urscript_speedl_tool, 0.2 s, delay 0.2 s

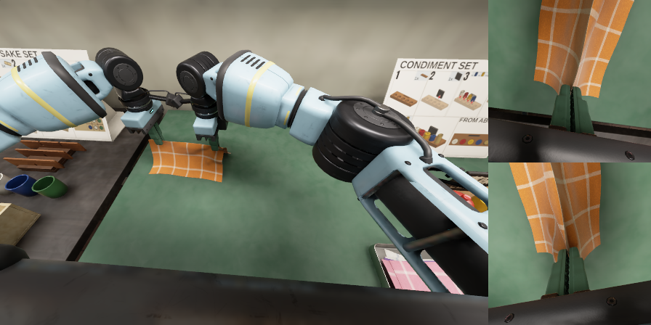R -89 362 348, 0 100 0, 11 0 99, 2. L -268 362 373, 0 100 -1, -12 -1 -99, 2. Base. Head 4 52. Camera 455, 0 79 61, 100 0 0

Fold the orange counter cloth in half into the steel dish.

speedl(in_tool([-0.022, 0.003, -0.084, 0.00, 0.00, 0.00]), a=5) # right
rq_move(248) # right
speedl(in_tool([0.023, -0.002, -0.082, 0.00, 0.00, 0.00]), a=5) # left
rq_move(248) # left
set_base([0.000, 0.000, 0.00])
set_head([0.00, 0.00])
